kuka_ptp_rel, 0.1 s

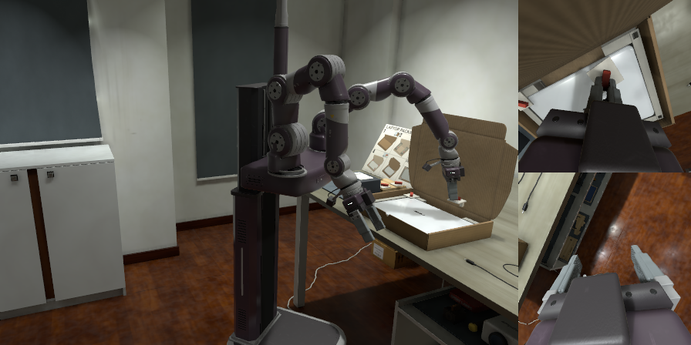R joints 16 -7 62 120 -12 -30 1, 369 -252 159, 56 -5 -83, -8 -100 1, 93. L joints 13 47 13 85 -1 24 2, 549 302 131, 20 5 -98, 24 -97 -1, 12. Torso joints 718. Base. Camera 596 -1422 662, -44 85 -27, 89 46 1

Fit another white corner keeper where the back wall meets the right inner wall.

L: PTP_REL {A1 -1.54, A2 3.86, A3 -1.85, A4 -5.28, A5 0.18, A6 3.24, A7 -0.22}
L: GRIP(8.6)
